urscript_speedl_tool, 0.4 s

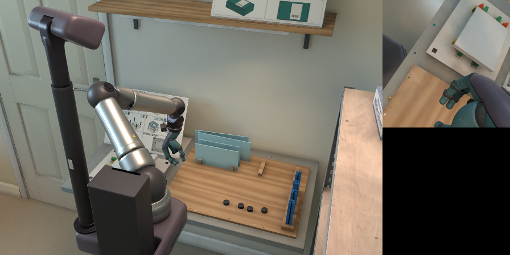R -61 1031 1399, 49 82 -31, -76 57 31, 27, tips 15 26 124, 23 68 125, 6 68 126, -10 40 66, -21 39 59. Base. Camera 1202, 0 53 85, 100 1 0

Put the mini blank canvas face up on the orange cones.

speedl(in_tool([0.034, 0.122, -0.066, 0.46, -0.53, -0.68]), a=5)
rq_move(182)
set_thumb([0.000, 0.000, 0.000])
set_index([0.000, 0.000, 0.000])
set_middle([0.000, 0.000, 0.000])
set_ring([0.000, 0.000, 0.000])
set_little([0.000, 0.000, 0.000])
set_base([0.000, 0.000, 0.000])
